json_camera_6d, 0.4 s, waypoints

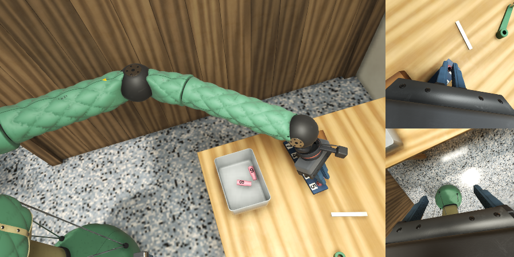R -83 339 598, 17 50 85, 11 85 -52, 110. L 394 149 883, 52 68 52, -65 71 -28, 11. Camera 956, -17 -49 -85
{"right": {"position": [-0.083, 0.339, 0.598], "rotation": [0.979, -0.183, -0.088, 0.112, 0.849, -0.516], "gripper": 0.110}, "left": {"position": [0.394, 0.149, 0.883], "rotation": [0.560, 0.188, -0.806, -0.646, 0.708, -0.284], "gripper": 0.011}}

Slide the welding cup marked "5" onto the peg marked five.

{"right": {"position": [-0.083, 0.339, 0.598], "rotation": [0.979, -0.184, -0.089, 0.112, 0.849, -0.517], "gripper": 0.110}, "left": {"position": [0.394, 0.148, 0.883], "rotation": [0.561, 0.189, -0.806, -0.646, 0.709, -0.283], "gripper": 0.033}}
